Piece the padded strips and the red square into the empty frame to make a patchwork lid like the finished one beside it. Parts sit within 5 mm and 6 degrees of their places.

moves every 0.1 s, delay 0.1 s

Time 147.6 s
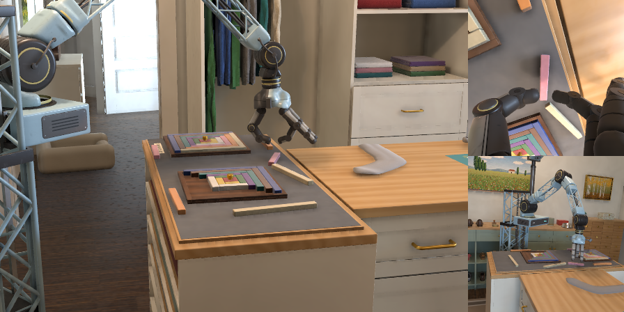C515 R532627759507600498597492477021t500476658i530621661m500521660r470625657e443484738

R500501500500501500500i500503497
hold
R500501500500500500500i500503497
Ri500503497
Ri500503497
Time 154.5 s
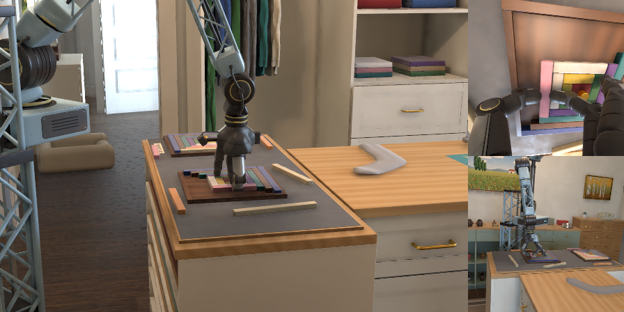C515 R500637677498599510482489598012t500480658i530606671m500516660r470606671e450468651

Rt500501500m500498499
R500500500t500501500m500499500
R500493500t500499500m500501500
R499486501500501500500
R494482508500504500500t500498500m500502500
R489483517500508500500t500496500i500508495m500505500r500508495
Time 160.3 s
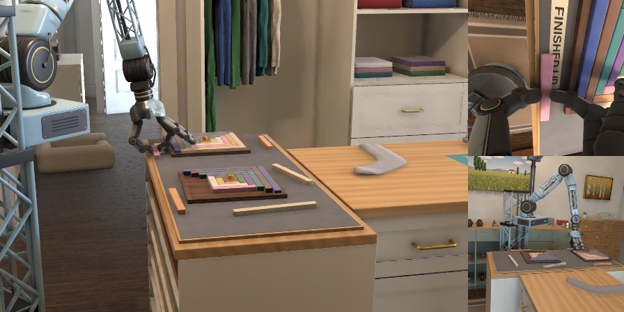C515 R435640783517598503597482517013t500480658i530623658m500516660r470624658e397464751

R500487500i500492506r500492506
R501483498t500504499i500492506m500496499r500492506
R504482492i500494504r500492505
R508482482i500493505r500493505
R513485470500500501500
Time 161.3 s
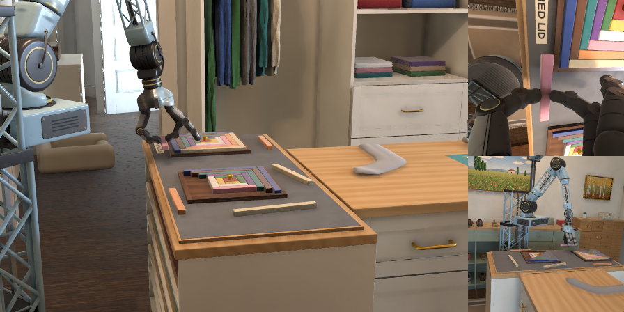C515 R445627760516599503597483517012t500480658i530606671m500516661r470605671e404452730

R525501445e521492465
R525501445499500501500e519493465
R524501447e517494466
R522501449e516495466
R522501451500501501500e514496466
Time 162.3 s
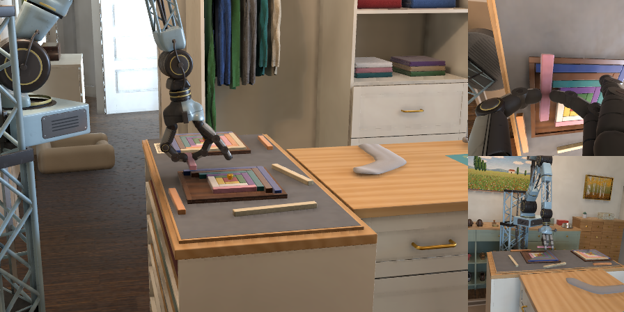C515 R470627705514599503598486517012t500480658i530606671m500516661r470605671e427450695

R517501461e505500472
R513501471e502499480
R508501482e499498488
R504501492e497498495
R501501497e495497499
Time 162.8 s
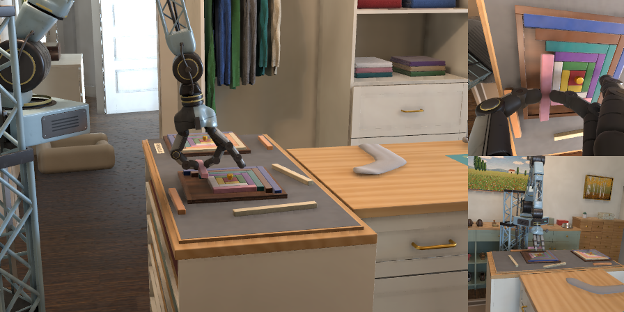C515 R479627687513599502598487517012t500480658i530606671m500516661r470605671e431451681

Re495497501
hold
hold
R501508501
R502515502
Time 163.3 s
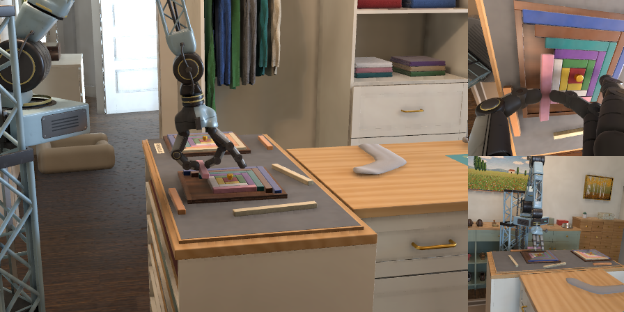C515 R479627686513599502598487517012t500480658i530606671m500516661r470605671e431451681

R503519502
R502517501
R500515501t500502499i500499500m500495497
R500513501
R502509504
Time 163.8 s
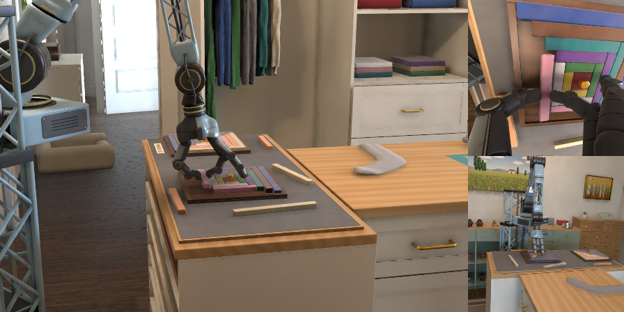C515 R479635687513599502598487517012t500480658i530605671m500516661r470605671e440457683

R504505506
R503504505
R502505502501500500500
hold
hold
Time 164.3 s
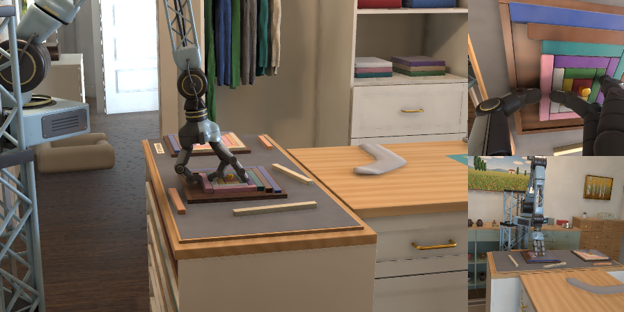C515 R481637689513599502598487517013t500480658i530605671m500516660r470605671e442459683

hold
hold
Rt500502499m500497499
R500500500t500501500m500499500
R500493500t500499500m500501500
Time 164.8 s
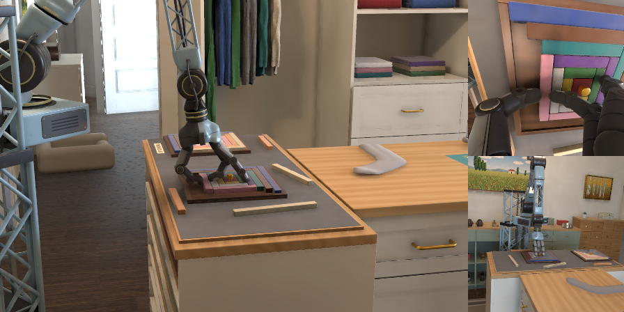C515 R481638689513599503598487517013t500480658i530605671m500515659r470605671e442459683

R500486502
R503482509t500498500i500502499m500503500r500502499
R506482518t500497499i500511493m500505500r500511493
R512486531499500501500i500514491r500515490e481491529
R516490542499500502500i500514490r500514490e486497537
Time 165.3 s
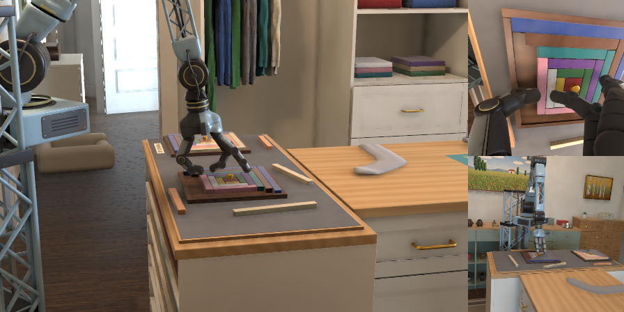C515 R483630694513599503598487517018t500478658i530610668m500519660r470611667e434454688

R520495553i500510492r500510493e492502540
R522498558500500502500i500507494r500506495
R523500560500500502500
R523501561t500500501
R523501561500500501500r500501499
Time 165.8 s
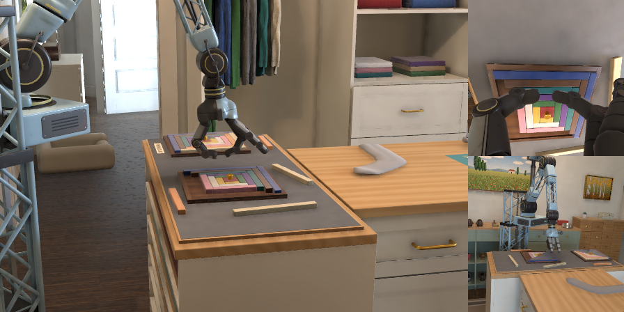C515 R493627722509600502598491516021t500477657i530624658m500521660r470624658e434459709

R523501561500499501500
R523501561500499501500
R523501560500500501500
R523501560500500502500
R523502561
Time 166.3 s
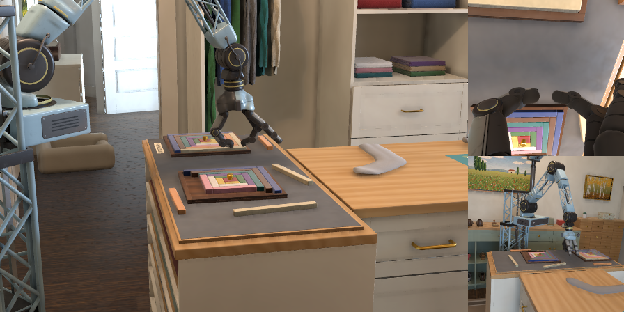C515 R505627754506600501598494517021t500477658i530624657m500521660r470624657e436470727

R523502561500500501500
R522501561500500501500
R523501561
R523502561501499501500
R523502561501499502500
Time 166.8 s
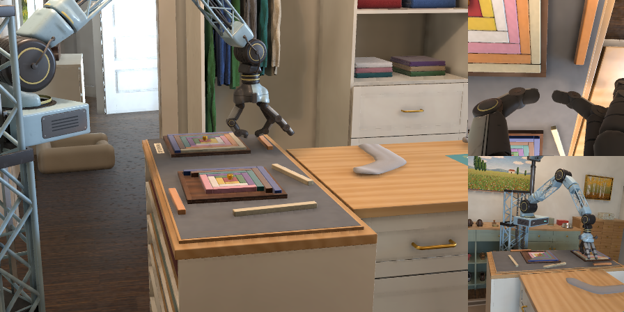C515 R517627787503600500598497517021t500477658i530624657m500521660r470624657e441486743

R523501559
R519501551500500501500
R514501540
R510502526
R506501515
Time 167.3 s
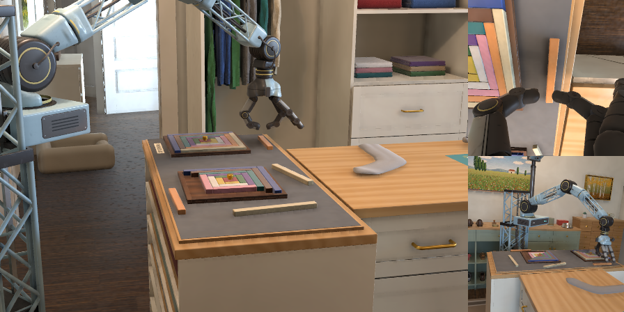C515 R527627813500600499598501518021t500477658i530624657m500521660r470624657e445505753

R503501506
R501500502
hold
hold
hold
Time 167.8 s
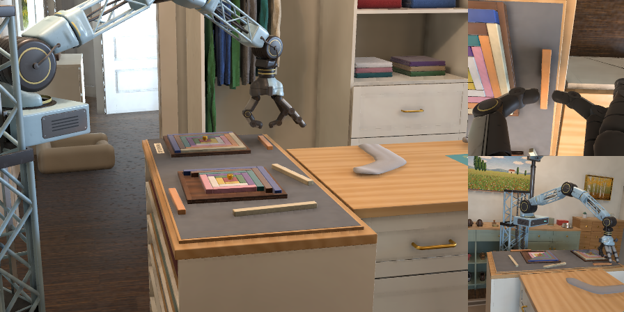C515 R528627815500600500598500518021t500477658i530624657m500521660r470624657e446506754

R500511499
R500521498
R500528497
R501526498
R500520498
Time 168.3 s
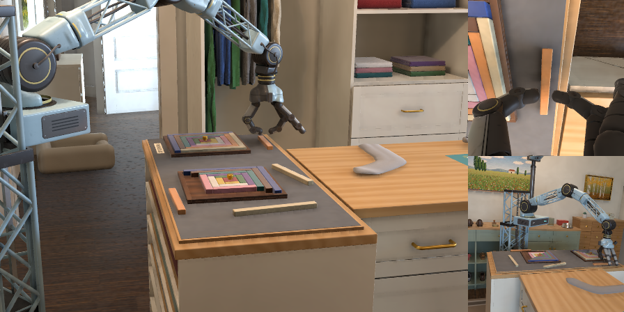C515 R528635815500600500598500518021t500477658i530624657m500521660r470624657e447511755

R500514499
R500507500
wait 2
Rt500502500m500499501
Rt500505500m500496501
hold
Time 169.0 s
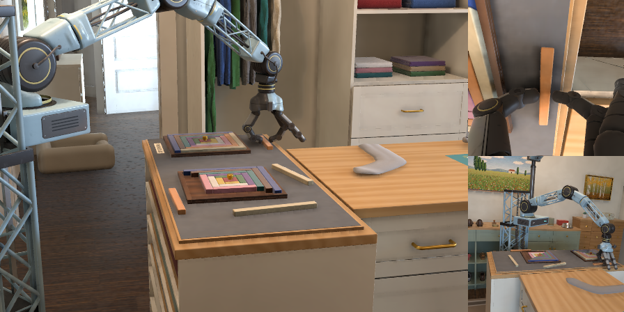C515 R528640814500600500598500518020t500477658i530624657m500520660r470624657e448513755

Rt500505500m500495500
Rt500499499m500499499
Rt500500499i500498502m500496498r500498502
Rt500501498i500493506m500495497r500493506
R500497500
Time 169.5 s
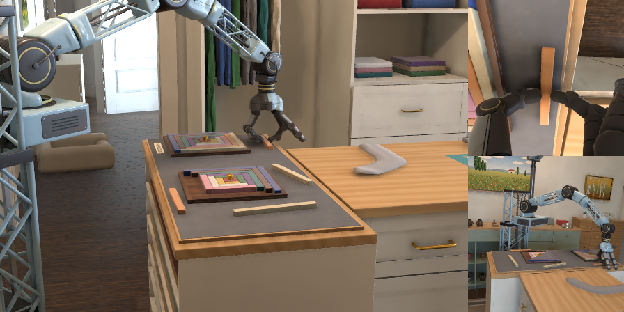C515 R528640814500600500598500518015t500480658i530624657m500518660r470624657e448513755

R500492500t500503499i500492506r500492506
R500486500i500492506m500497499r500492506
R500483498500501500500i500492506r500492506
R498482491500503500500i500492505r500492505
R496482481500506501500i500495503r500494504
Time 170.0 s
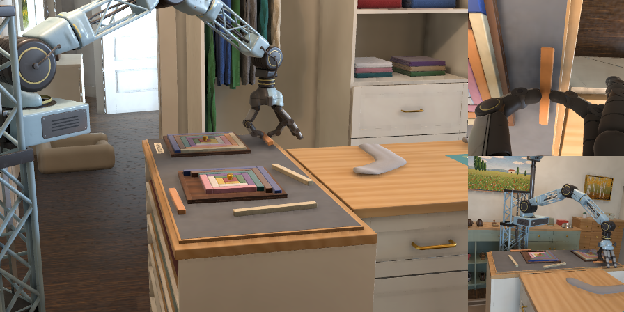C515 R528633814500600500599500517013t500480658i530612667m500516660r470612667e446507754

R494484468500510501500
R492489456500514500500i500497501r500497502
R490494445500517500500
R488497439500518500500
R488499436499519501500
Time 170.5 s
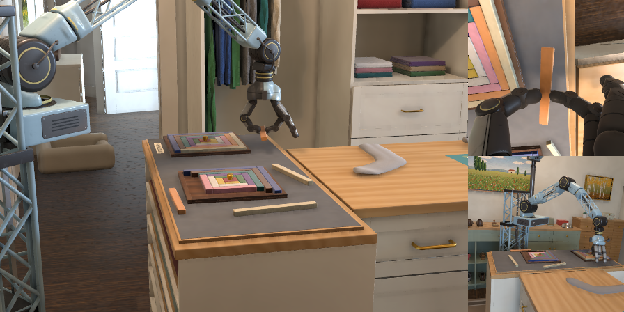C515 R524627796500600501600500497013t500480658i530605670m500516660r470606670e443493747

R488500436499520501500
R488500436499520501500
R488501436500520500500
R488501437500520500500
R488501436499519501500
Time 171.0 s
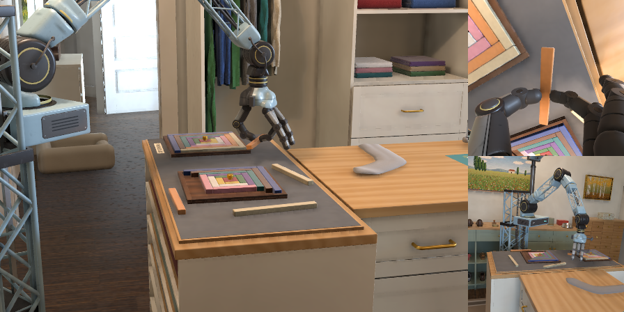C515 R518627763500600501593500462013t500480658i530605671m500516660r470606671e440478735

R488500436499519501500
R488500436499520501500
R488501436499520500500
R488501437499519500500
R488501436499519501500
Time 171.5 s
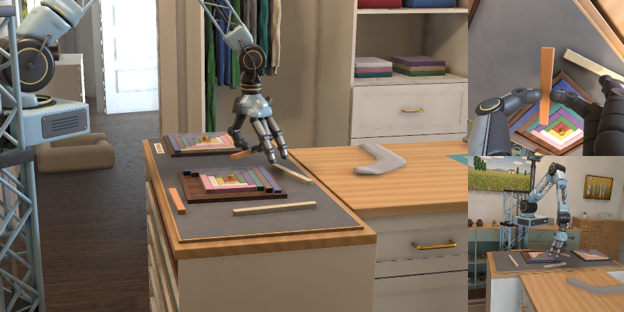C515 R511627726500600501571500429013t500480658i530605671m500516660r470606671e440468720

R487501436500520501500
R487501436500520500500
R488500437499519500500
R488501437499519501500
R488501438500519501500
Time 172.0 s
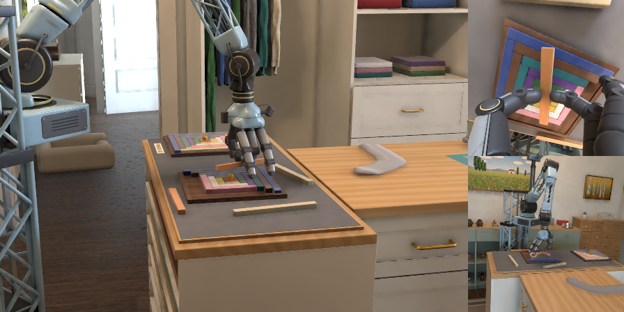C515 R505627692500600501541501409013t500480658i530605671m500516660r470606671e442463705

R490501446500517500500
R492501458499513500500
R494501474499508500500
R496501485499505500500
R499501492
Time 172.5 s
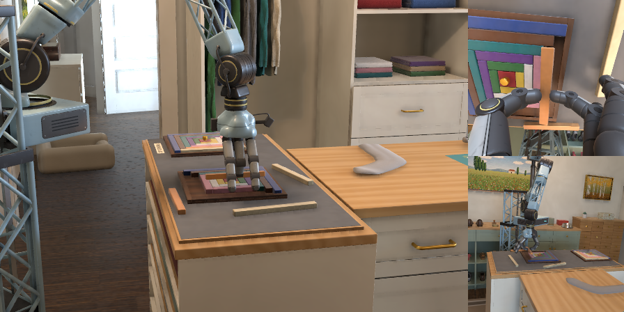C515 R500627670500600501518501402013t500480658i530605670m500516660r470606671e444462696

hold
hold
hold
hold
R500508502
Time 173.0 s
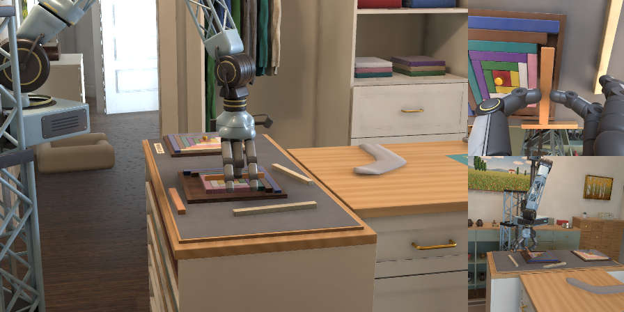C515 R500627669500600500517500401013t500480658i530605670m500516660r470606671e444462696

R500514503
R500518503
R501517502
R500516502
R500513501
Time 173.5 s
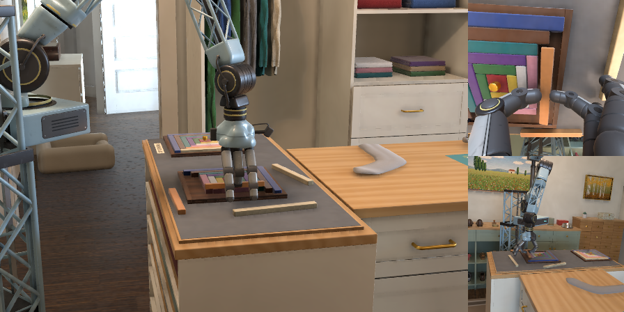C515 R501635670500600500517500401013t500480658i530605670m500516660r470606671e449467696

R502508504
R504504506
R503503505
R501504502
hold
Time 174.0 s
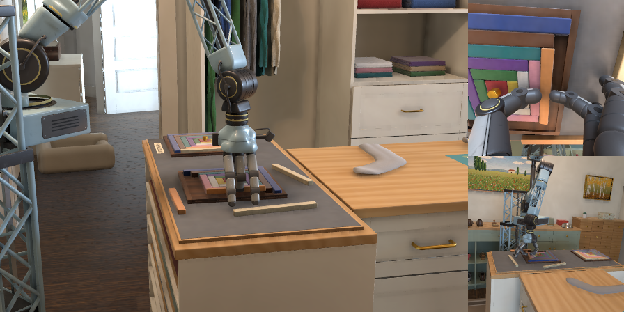C515 R502637672500600500517500401013t500480658i530605670m500516660r470606671e450469697

hold
Rm500498500
R501500500t500500501m500499500
R501493500t500499500m500501500
R499486500
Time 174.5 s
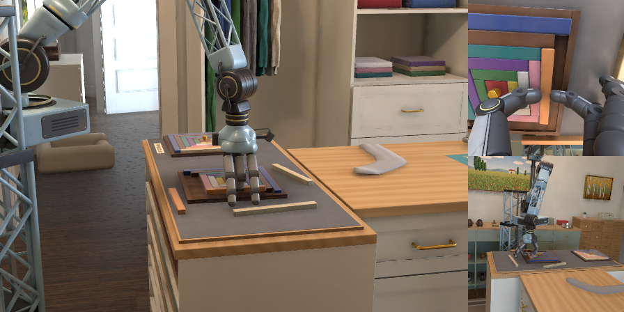C515 R502637672500600501517501401012t500481658i530605670m500516660r470606671e451469697

R494482498500506500500t500498500i500509495m500503500r500508495
R488483495499513500500i500512493r500513491
R481487491499522500500i500513492m500502500r500515489
R474491488499529500500i500511491r500511491
R468495485499536501500i500508493r500507494
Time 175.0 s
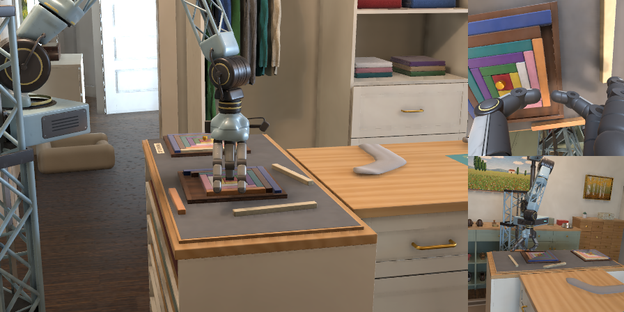C515 R494628668500600500488500401017t500479658i530618662m500519660r470620661e442462700

R464498483498540501500i500506495r500505496
R462500483498542501500
R461500483498543501500
R462501482499543502500
R464502483499541502500
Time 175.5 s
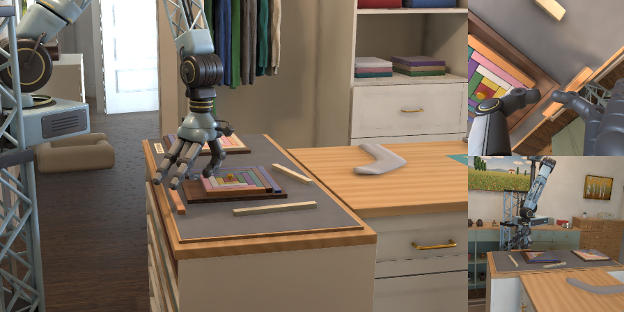C515 R475627659498600498422497437017t500479658i530625657m500519660r470625657e437459704

R469502486499535502500
R475501489499527502500
R483501492499518501500
R490502495500511501500
hold
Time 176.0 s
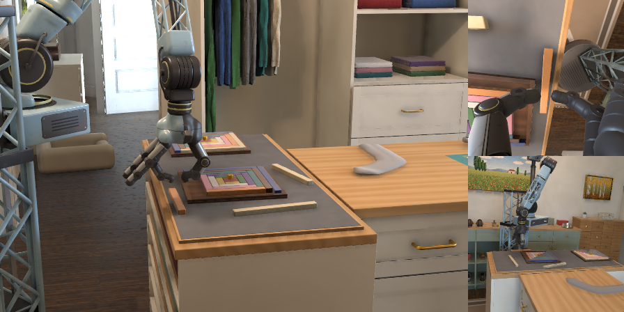C515 R463627654496600499403496476017t500479658i530625657m500519660r470625657e437459706

hold
R500501500
hold
hold
hold
R500511501
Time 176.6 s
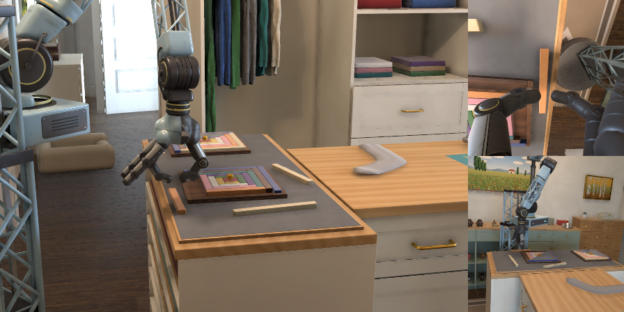C515 R463627654495600500403495478017t500479658i530625657m500519660r470625657e437460706

R500522502
R500528503499500500500
R500527503499499500500
R499521502
R499514501
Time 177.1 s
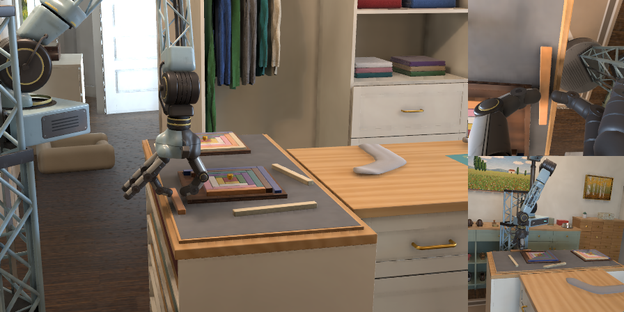C515 R463638655495600499403494477017t500479658i530625657m500519660r470625657e445465703

R499507499
Rt500499501
R499503500
hold
Rt500500501m500498500
Rt500504501m500495500
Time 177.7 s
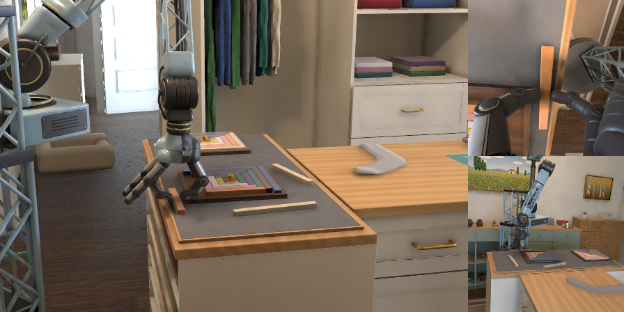C515 R463639655495600499403495477017t500479657i530625657m500519660r470625657e447467701

Rm500495500
Rm500495500
Rt500499500m500498498
Rt500500499i500497502m500495497r500497503
Ri500494505r500494505
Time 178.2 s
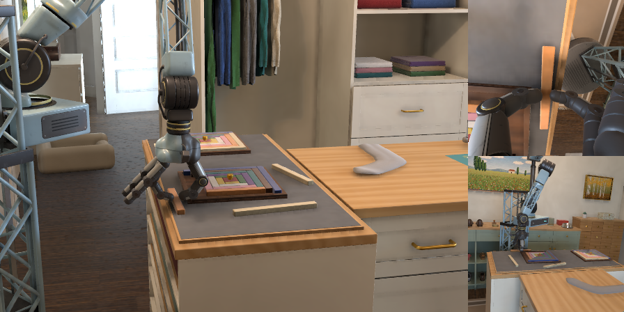C515 R463639655495600499403495477012t500481658i530624657m500517661r470625657e447467701

R499499500t500502500i500493506r500492507
R500494500t500502500i500492506m500495498r500493506
R500488500i500492506r500493505
R500483500500499500500r500496503
R500481502500494500500i500494504
